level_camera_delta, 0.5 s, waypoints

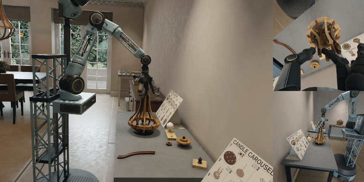R 76 362 1647, 0 100 -1, 50 1 87, 17, tips 0 -21 176, 30 122 159, 0 19 178, -30 123 158. Base. Camera 674, 1 20 98, 100 -5 0

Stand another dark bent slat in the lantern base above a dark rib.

R486458472501517500494t500504499i500501499m500495499r500502499 B500500500
